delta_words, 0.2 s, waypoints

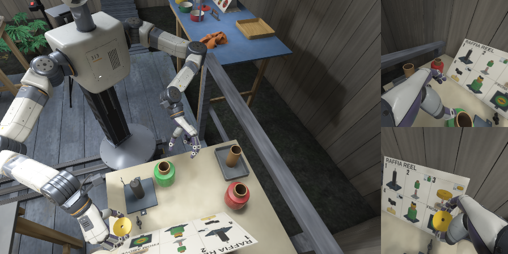R -190 707 129, 47 87 15, 31 0 -95, 49, tips 14 14 124, 24 77 126, 5 78 125, -10 43 56, -22 42 51. L -7 704 405, -22 71 -67, -95 0 31, 76, tips 15 -1 125, 24 -92 125, 6 -92 125, -10 -40 66, -21 -39 60. Camera 906, 3 80 60, 100 -4 0

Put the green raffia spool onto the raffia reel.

R right 0 close 15t501518497i500492499m500491498r500500500l500500500 L left 49 down 7 near 11 cw 5 close 1t500500500i500500500m500500500r500500499l501500499
